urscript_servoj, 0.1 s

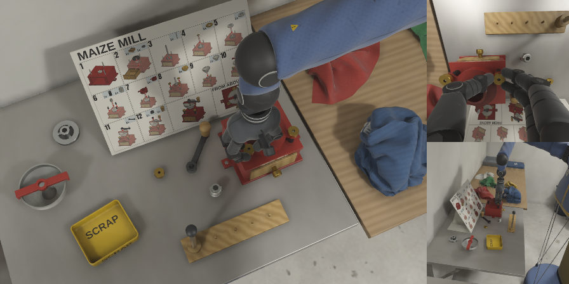R joints 104 44 -120 125 -68 -2 90, 599 -221 141, -1 1 -100, 21 98 0, 13, tips 0 -19 176, 15 15 177, -15 17 177. Torso joints 770. Base. Camera 249 67 1213, 35 -19 -92, -50 -86 -1
servoj([1.8191, 0.7627, -2.0862, 2.1813, -1.1878, -0.0371, 1.5739])
rq_move(233)
set_thumb([0.000, -0.019, 0.176])
set_index([0.015, 0.015, 0.177])
set_middle([-0.015, 0.017, 0.177])
set_torso([0.770])
set_base([0.000, 0.000, 0.0000])

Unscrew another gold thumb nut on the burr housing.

servoj([1.8278, 0.7520, -2.0995, 2.1792, -1.1814, -0.0406, 1.1435])
rq_move(255)
set_thumb([0.000, -0.007, 0.172])
set_index([0.015, 0.008, 0.174])
set_middle([-0.015, 0.010, 0.175])
set_torso([0.771])
set_base([0.000, 0.000, 0.0004])
